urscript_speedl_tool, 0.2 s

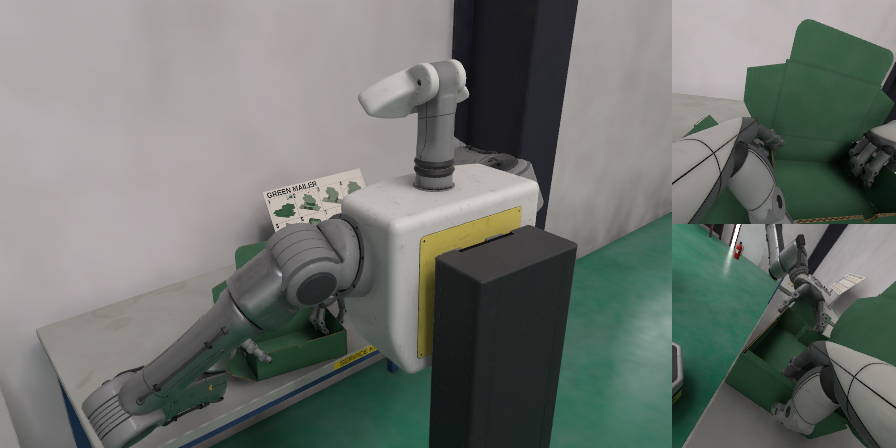R -42 885 1368, -3 100 -2, -91 -3 -42, 18, tips 16 36 133, 24 70 135, 6 71 134, -11 70 132. L -227 849 1252, 60 64 48, 55 11 -83, 104, tips 8 15 130, 24 -112 135, 9 -115 135, -12 -109 131. Base. Camera 1726, -1 39 92, 100 3 0

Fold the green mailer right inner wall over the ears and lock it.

speedl(in_tool([-0.005, -0.011, 0.011, 0.10, -0.01, 0.01]), a=5) # right
rq_move(212) # right
set_thumb([-0.001, -0.007, 0.003]) # right
set_index([0.000, 0.000, 0.000]) # right
set_middle([0.000, -0.009, -0.001]) # right
set_ring([0.000, -0.007, -0.005]) # right
speedl(in_tool([0.000, 0.000, 0.000, 0.00, 0.00, 0.00]), a=5) # left
rq_move(0) # left
set_thumb([0.000, 0.000, 0.000]) # left
set_index([0.000, 0.000, 0.000]) # left
set_middle([0.000, 0.000, 0.000]) # left
set_ring([0.000, 0.000, 0.000]) # left
set_base([0.000, 0.000, 0.00])
